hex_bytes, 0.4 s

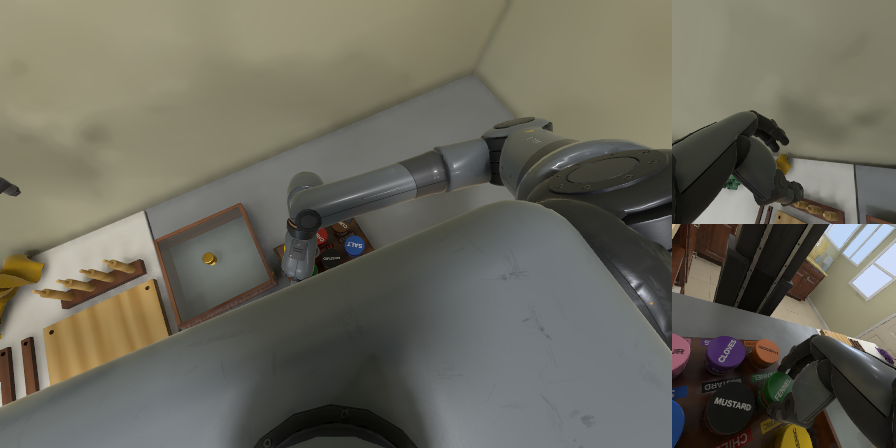R -67 675 141, -1 100 -1, -25 -1 -97, 42, tips 16 16 123, 26 74 125, 6 75 125, -14 43 57. L -531 380 222, -2 100 1, 91 2 -42, 58, tips 17 -10 123, 27 -84 125, 6 -84 124, -13 -40 67. Base. Head -23 69. Camera 749, 0 93 36, 100 0 0

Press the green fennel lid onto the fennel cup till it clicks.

7FF8028A1800800800B60800800800800800800800800800800800800800800800800800800669800800800800800800800800800800800800800800800800800
